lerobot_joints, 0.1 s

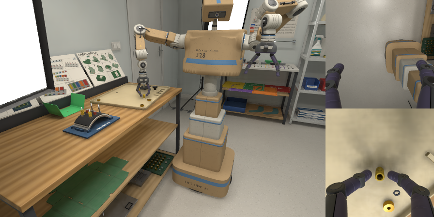R joints -49 119 9 118 -43 -3 3, 268 -457 29, 0 0 -100, -64 77 0, 28, tips 0 -22 146, 0 22 146. L joints 144 35 -134 100 -75 39 -126, 389 332 285, 0 0 -100, 0 -100 0, 126, tips 0 75 146, 0 -74 147. Torso joints 500. Base. Camera 1462 299 485, -83 -41 -38, -44 90 -2
{"right_j1.pos": -49.2, "right_j2.pos": 118.7, "right_j3.pos": 9.5, "right_j4.pos": 118.2, "right_j5.pos": -42.7, "right_j6.pos": -2.8, "right_j7.pos": 2.9, "right_grip.pos": 22, "right_thumb_x.pos": 0.0, "right_thumb_y.pos": -22.5, "right_thumb_z.pos": 145.9, "right_index_x.pos": 0.0, "right_index_y.pos": 21.7, "right_index_z.pos": 146.3, "left_j1.pos": 143.6, "left_j2.pos": 34.9, "left_j3.pos": -133.7, "left_j4.pos": 100.1, "left_j5.pos": -74.6, "left_j6.pos": 38.6, "left_j7.pos": -125.9, "left_grip.pos": 100, "left_thumb_x.pos": 0.0, "left_thumb_y.pos": 74.6, "left_thumb_z.pos": 146.0, "left_index_x.pos": 0.0, "left_index_y.pos": -74.0, "left_index_z.pos": 146.6, "t1.pos": 499.6, "forward.pos": 0.0, "left.pos": 0.0, "turn_left.pos": 0.0}

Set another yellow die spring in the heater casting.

{"right_j1.pos": -49.0, "right_j2.pos": 118.5, "right_j3.pos": 9.4, "right_j4.pos": 118.3, "right_j5.pos": -42.8, "right_j6.pos": -2.9, "right_j7.pos": 2.9, "right_grip.pos": 21, "right_thumb_x.pos": 0.0, "right_thumb_y.pos": -20.0, "right_thumb_z.pos": 145.9, "right_index_x.pos": 0.0, "right_index_y.pos": 19.7, "right_index_z.pos": 146.2, "left_j1.pos": 143.6, "left_j2.pos": 34.9, "left_j3.pos": -133.7, "left_j4.pos": 100.1, "left_j5.pos": -74.6, "left_j6.pos": 38.6, "left_j7.pos": -125.9, "left_grip.pos": 100, "left_thumb_x.pos": 0.0, "left_thumb_y.pos": 74.6, "left_thumb_z.pos": 146.0, "left_index_x.pos": 0.0, "left_index_y.pos": -74.0, "left_index_z.pos": 146.6, "t1.pos": 499.6, "forward.pos": 0.0, "left.pos": 0.0, "turn_left.pos": 0.0}
